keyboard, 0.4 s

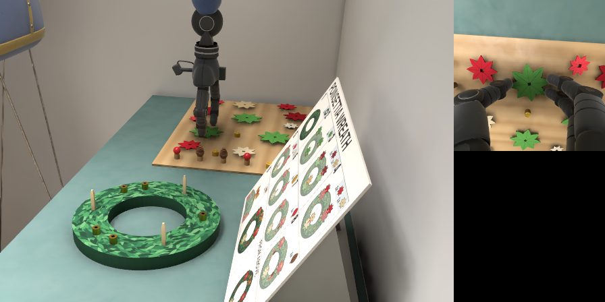R -42 440 1200, 0 100 0, 14 0 99, 64, tips 0 -44 176, 15 43 178, -15 43 178. Base. Camera 476, 1 40 92, 100 -3 0

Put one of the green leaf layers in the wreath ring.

> f8
